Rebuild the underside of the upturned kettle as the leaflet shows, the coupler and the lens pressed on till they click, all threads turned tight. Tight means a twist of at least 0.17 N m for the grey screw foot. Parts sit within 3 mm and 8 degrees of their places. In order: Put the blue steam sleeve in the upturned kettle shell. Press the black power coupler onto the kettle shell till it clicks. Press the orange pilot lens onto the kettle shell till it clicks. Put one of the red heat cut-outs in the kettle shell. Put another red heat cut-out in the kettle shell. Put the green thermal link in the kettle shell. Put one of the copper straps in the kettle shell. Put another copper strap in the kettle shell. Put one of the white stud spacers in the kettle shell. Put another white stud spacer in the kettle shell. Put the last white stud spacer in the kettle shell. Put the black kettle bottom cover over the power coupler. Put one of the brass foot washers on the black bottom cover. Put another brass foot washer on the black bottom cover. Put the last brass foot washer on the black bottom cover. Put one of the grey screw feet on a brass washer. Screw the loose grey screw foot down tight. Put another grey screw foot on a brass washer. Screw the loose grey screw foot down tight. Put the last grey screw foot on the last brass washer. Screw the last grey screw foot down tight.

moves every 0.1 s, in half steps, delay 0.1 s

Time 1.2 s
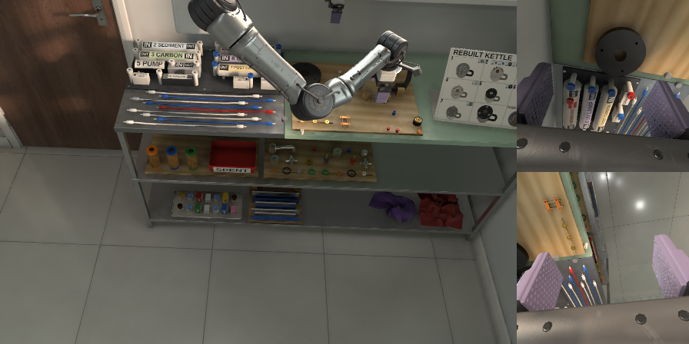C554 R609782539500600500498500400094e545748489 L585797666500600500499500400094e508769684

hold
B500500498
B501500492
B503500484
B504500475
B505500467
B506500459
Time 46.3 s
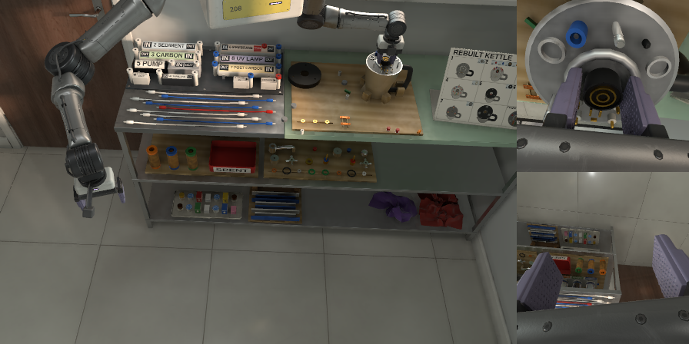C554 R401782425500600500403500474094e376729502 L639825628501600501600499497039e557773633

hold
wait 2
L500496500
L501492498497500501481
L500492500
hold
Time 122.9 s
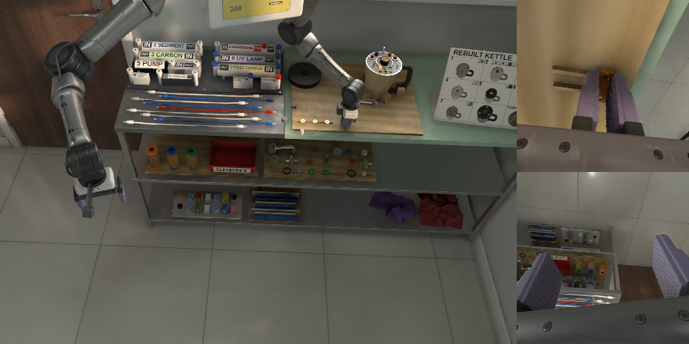C554 R401782425500600500403500474094e376729502 L600866577500600500497500400012e542778618

L515436514500486500500
L527426527500472500500
L544422543500456500500
L555422550500444500500
L561424556500438500500
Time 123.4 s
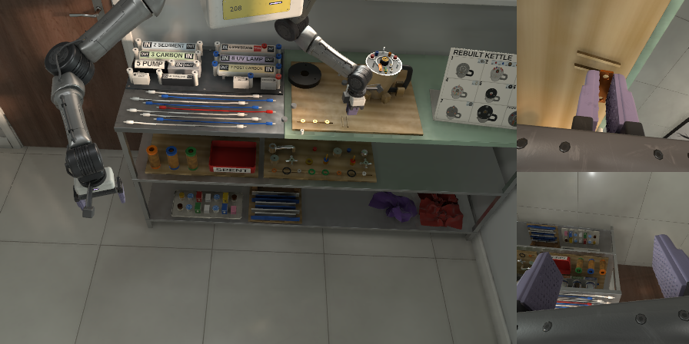C554 R401782425500600500403500474094e376729502 L606848583500600500521500402012e539776621

L563424558500438500500
L560424558500438500500
L561424556500438500500
L562426559500436500500
L564428559500436500500
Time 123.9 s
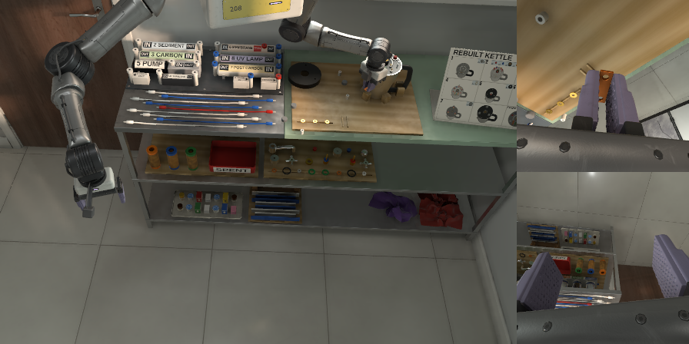C554 R401782425500600500403500474094e376729502 L622828598500600500570500428012e544778620

L567436563500432500500
L570450565500428500500
L570478565500430500500
L563504560502436501500
L541526539503458499500
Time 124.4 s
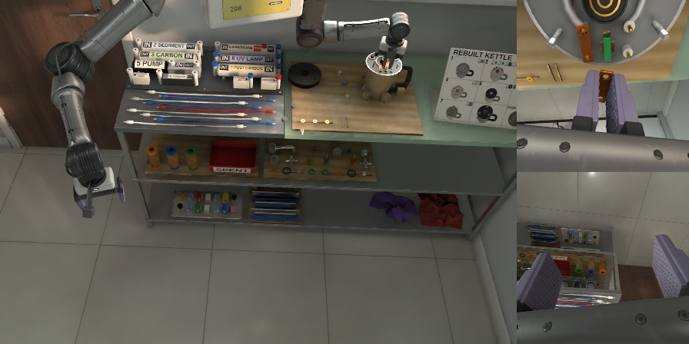C554 R401782425500600500403500474094e376729502 L638816613500600499597500476012e557781616

L518536516503480499500
L502528504
hold
hold
hold
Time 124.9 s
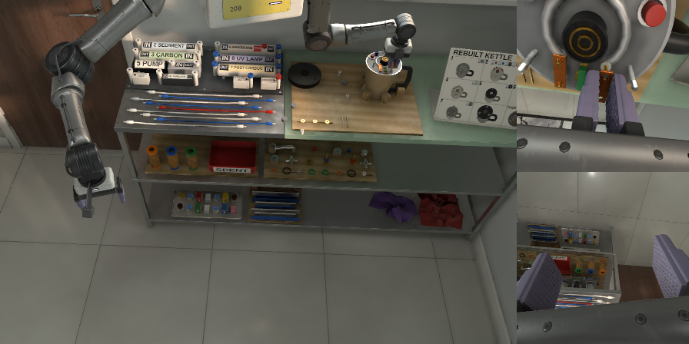C554 R401782425500600500403500474094e376729502 L644821618500600500600500496012e562782613

L500502500
L500504500
L502508501
L500510500
L500508500
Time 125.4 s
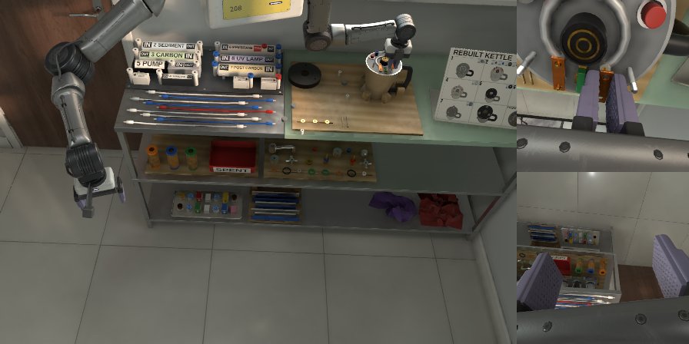C554 R401782425500600500403500474094e376729502 L644822618500600500600500496012e562782613

L500508500
L500508500
L500506500
L500504500500500500503
hold
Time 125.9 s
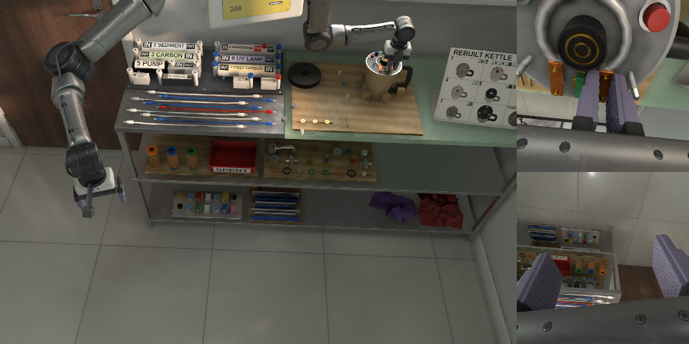C554 R401782425500600500403500474094e376729502 L644824618500600500600500496012e562782613

hold
hold
hold
hold
L500482500
L496462499500502500500
